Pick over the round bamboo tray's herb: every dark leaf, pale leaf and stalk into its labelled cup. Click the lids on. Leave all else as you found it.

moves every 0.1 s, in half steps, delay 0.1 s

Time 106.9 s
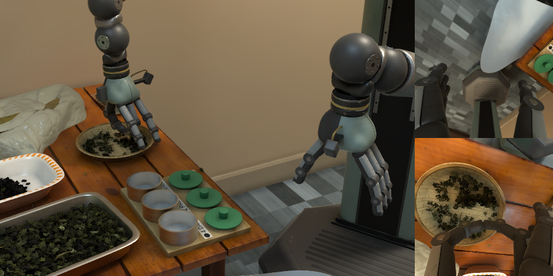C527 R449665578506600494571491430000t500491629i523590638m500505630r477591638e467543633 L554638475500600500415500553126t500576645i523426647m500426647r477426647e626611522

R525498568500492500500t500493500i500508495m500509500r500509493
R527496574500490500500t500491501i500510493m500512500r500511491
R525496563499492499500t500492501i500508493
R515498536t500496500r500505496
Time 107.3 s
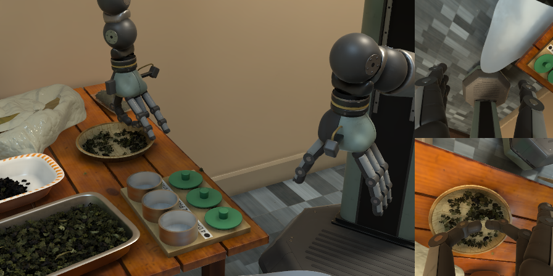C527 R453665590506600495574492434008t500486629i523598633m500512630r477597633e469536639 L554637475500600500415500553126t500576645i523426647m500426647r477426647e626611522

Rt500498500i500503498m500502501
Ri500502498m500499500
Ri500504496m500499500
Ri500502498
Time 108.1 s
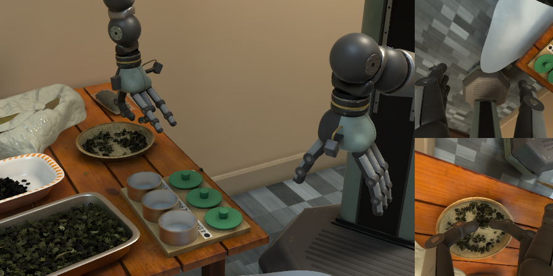C527 R454665594507600494575491435017t500482629i523603629m500516631r477602629e470534641 L554637475500600500415500553126t500576645i523426647m500426647r477426647e626611522

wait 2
R501518496
R502536490500498503500
R502542490
R501536496500500500500
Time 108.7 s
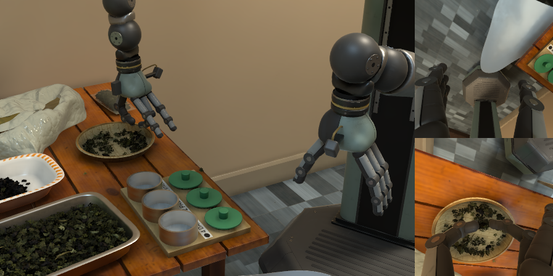C527 R454669593507600494576491436016t500482629i523603629m500516631r477602629e469537639 L554638475500600500415500553126t500576645i523426647m500426647r477426647e626611522

R501526501
R503514506
R501506507
R501506507
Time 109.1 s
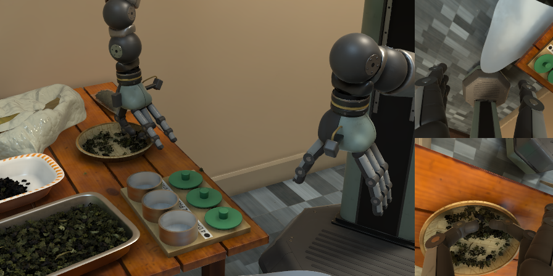C527 R454675593507600494576491436016t500482629i523603629m500516631r477602629e469542637 L554637475500600500415500553126t500576645i523426647m500426647r477426647e626611522

R501506504
R501504504
R501504504
R501504504
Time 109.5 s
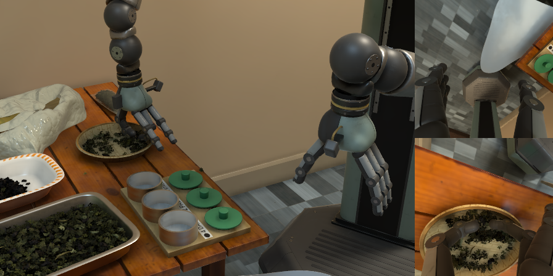C527 R454677594507600494576491436016t500483629i523603629m500516631r477602629e469543637 L554638475500600500415500553126t500576645i523426647m500426647r477426647e626611522

hold
R503502503t500499501
hold
hold
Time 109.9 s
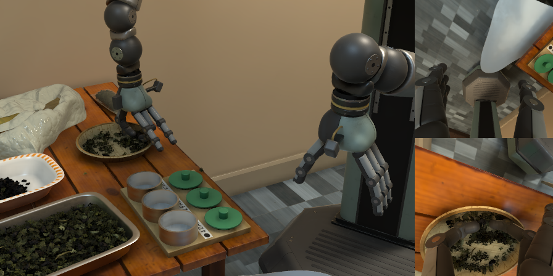C527 R454678594507600494576491436015t500483628i523603629m500516631r477602629e469543637 L554638475500600500415500553126t500576645i523426647m500426647r477426647e626611522

R503496503t500498502
R503494503
R503498506t500498502
R503502506
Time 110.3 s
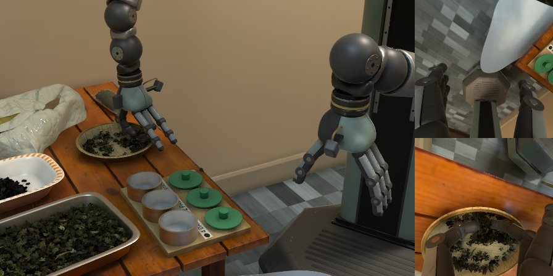C527 R454677595507600495576491436016t500482629i523603629m500516631r477602629e469543637 L554638475500600500415500553126t500576645i523426647m500426647r477426647e626611522

R503502506
hold
Rt500498501
hold
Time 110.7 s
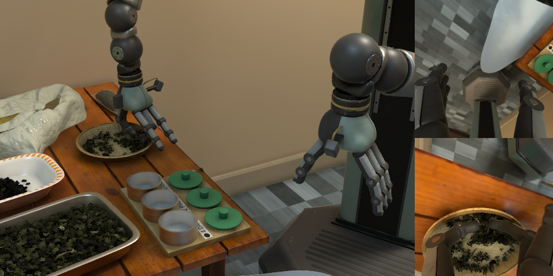C527 R454678595507600494576491436016t500483629i523603629m500516630r477602629e469543637 L554637475500600500415500553126t500576645i523426647m500426647r477426647e626611522

R503502503t500500501m500499500
Rt500504500m500495500
R503504503
Rm500495500
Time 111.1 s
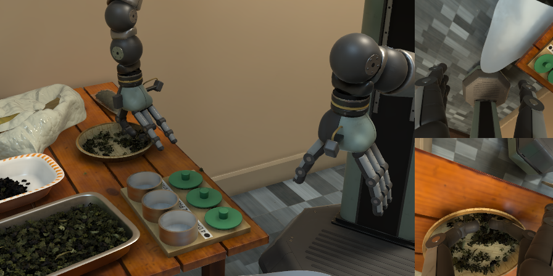C527 R454678595507600494576491436014t500484628i523603629m500515630r477602629e469543637 L554638475500600500415500553126t500576645i523426647m500426647r477426647e626611522

Rt500503501m500495500
Rm500495500
Rt500502501m500495500
R504504499t500503501m500495500
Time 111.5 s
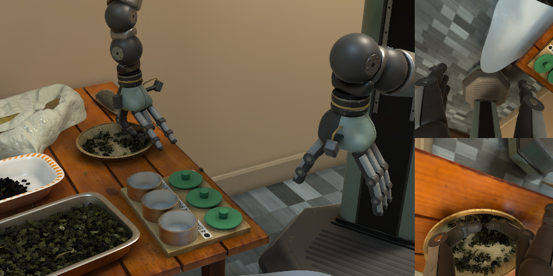C527 R454678596507600495576492436004t500487628i523603629m500509631r477602629e469543637 L554638475500600500415500553126t500576645i523426647m500426647r477426647e626611522

Rt500503501m500495500
Rt500503501m500495500
Rt500500501i500499501m500498498r500499501
R504502499t500502499i500495505m500495497r500495504
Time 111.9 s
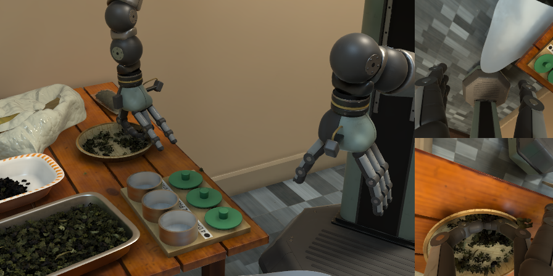C527 R454678596507600495576491436000t500490628i523603629m500505631r477602629e469543637 L554638475500600500415500553126t500576645i523426647m500426647r477426647e626611522

R503500500i500494505m500495497r500494505
R503496500i500494505r500494505
R503488500i500494505r500494505
R503476500i500494505r500494505
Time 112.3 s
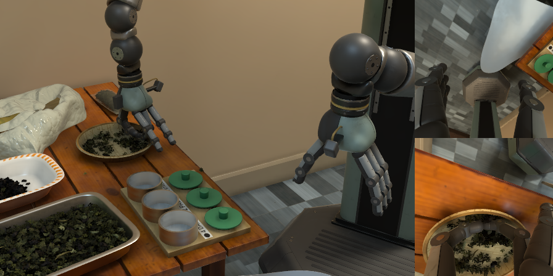C527 R454678596507600495576491436000t500491628i523597634m500504630r477597633e469543637 L554638475500600500415500553126t500576645i523426647m500426647r477426647e626611522

R501464499i500493505r500493505
R501448499i500496502r500493504
R503436500i500499501r500496503
R501452501i500497502r500495503
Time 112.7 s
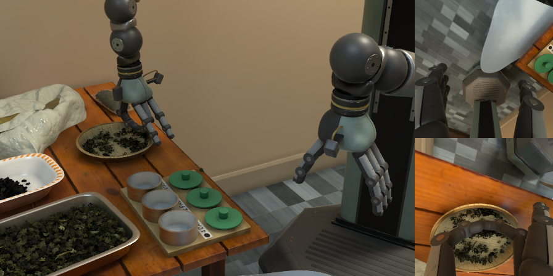C527 R454671595507600494576491436000t500490628i523590639m500504630r477590639e469537640 L554637475500600500415500553126t500576645i523426647m500426647r477426647e626611522

Ri500495503r500496502
Rt500501500i500501499m500497498r500500499
Ri500506496r500502499
R503498500t500500501i500510493m500498499r500504498
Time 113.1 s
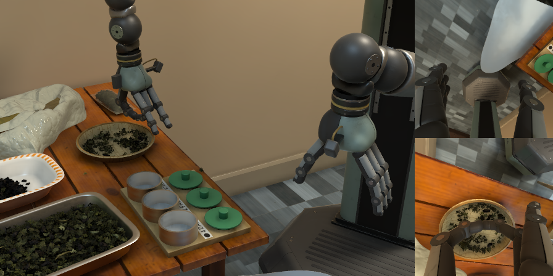C527 R454665596507600494576491436000t500490628i523585643m500504630r477585642e470533641 L554638475500600500415500553126t500576645i523426647m500426647r477426647e626611522

Rt500500499i500508494r500503498
Rt500500499i500505496
R503498500t500500499
hold
Rt500501500r500501499
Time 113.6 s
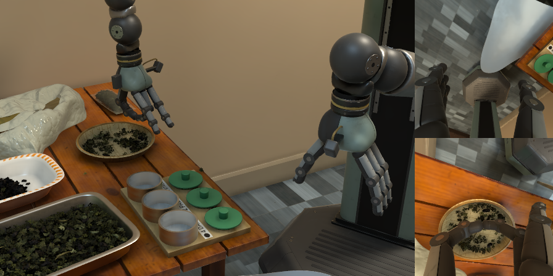C527 R455665595507600494576491436000t500489628i523591639m500504630r477589639e470533642 L554637475500600500415500553126t500576645i523426647m500426647r477426647e626611522

Ri500505496
hold
Rt500502500m500497498r500501500
hold
Ri500504497
hold
hold
Rt500501499
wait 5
Rm500498499
Rt500501500
hold
hold
Rm500498498
Rt500500499
hold
hold
Rt500501500
hold
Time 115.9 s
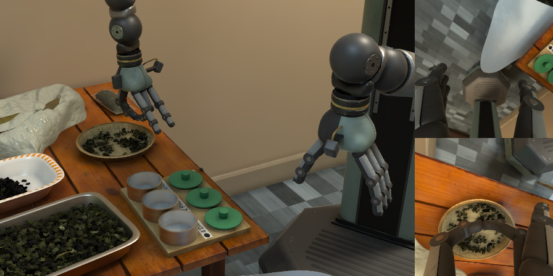C527 R455665595507600494576491436000t500489628i523594637m500504630r477591638e470533642 L554638475500600500415500553126t500576645i523426647m500426647r477426647e626611522

hold
hold
hold
hold
Rm500497499
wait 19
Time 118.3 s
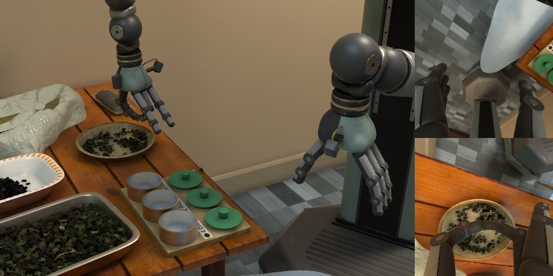C527 R455665595507600494576491436000t500489628i523594637m500504630r477591638e470533642 L554638475500600500415500553126t500576645i523426647m500426647r477426647e626611522

hold
hold
hold
hold
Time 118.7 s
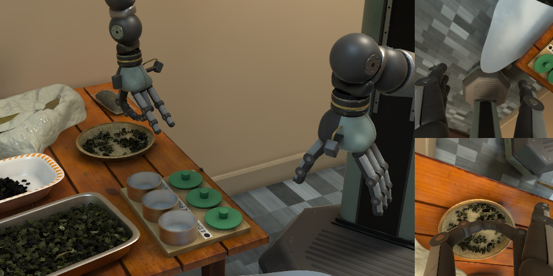C527 R455665595507600494576491436000t500489628i523594637m500504630r477591638e470533642 L554638475500600500415500553126t500576645i523426647m500426647r477426647e626611522

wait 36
R499498496i500503498m500498499
R482498470499490499500t500500499i500504497m500500499r500501499
R462498442497480497500t500496500m500505500r500506496
R444498417497474497500t500493501i500505496m500511500r500510492
R436498403497470497500t500493501i500504496m500512500r500510492e480562428
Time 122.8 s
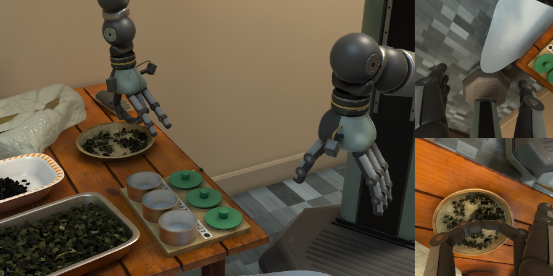C527 R451665589508599494580489441000t500489628i523597634m500505630r477592637e469537638 L554637475500600500415500553126t500576645i523426647m500426647r477426647e626611522

R444496412499474496500i500504496m500508501
R458496434500480497500i500504496m500504500
R481498469499488499500t500499500i500504496
R494496489i500507494r500504496
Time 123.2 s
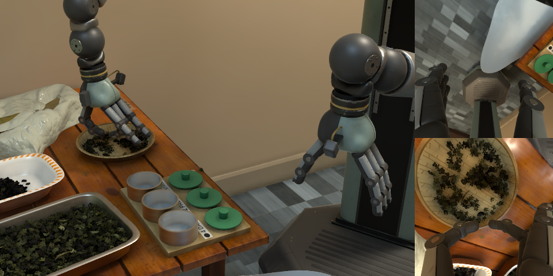C527 R439665571513599494589486458015t500483629i523598633m500515631r477599632e465548624 L554638475500600500415500553126t500576645i523426647m500426647r477426647e626611522

Ri500504496
Ri500504496
hold
R501498501
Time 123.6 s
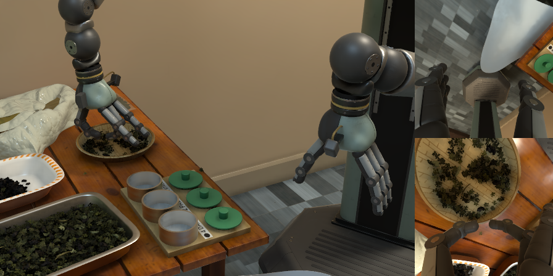C527 R438665570513599494590486460016t500482629i523601630m500516630r477600632e465549622 L554637475500600500415500553126t500576645i523426647m500426647r477426647e626611522

R500498503
R500500503
hold
hold
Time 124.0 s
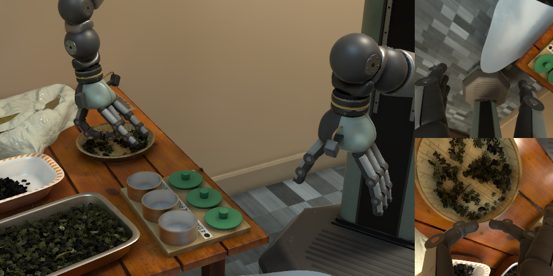C527 R437665570513599494590486459016t500482629i523602629m500516630r477600632e465549622 L554638475500600500415500553126t500576645i523426647m500426647r477426647e626611522

hold
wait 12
R497516506
R493536510501498501500
R494544508
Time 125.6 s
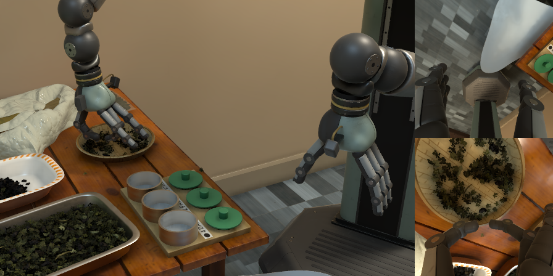C527 R437668571513599494590486460016t500482629i523603629m500516630r477600632e465550622 L554637475500600500415500553126t500576645i523426647m500426647r477426647e626611522

R499538504
R501526501
R506514500
R509506497
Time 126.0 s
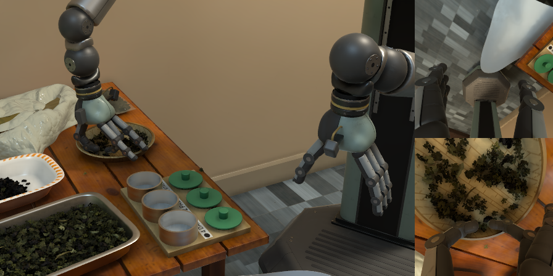C527 R436675571513599495591486460016t500482629i523602629m500516630r477600632e466555618 L554638475500600500415500553126t500576645i523426647m500426647r477426647e626611522

R509504497
R509504497
R509504497
R507504496
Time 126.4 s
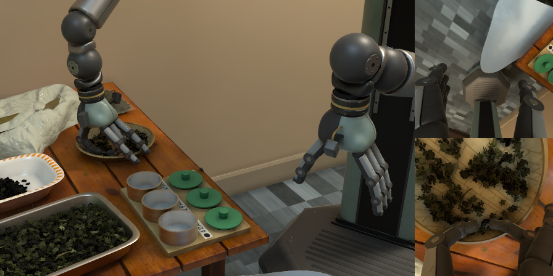C527 R438677571512599495591487460016t500482629i523603629m500516630r477600632e466556618 L554638475500600500415500553126t500576645i523426647m500426647r477426647e626611522

R506504497
R506504500
Rt500500501
hold
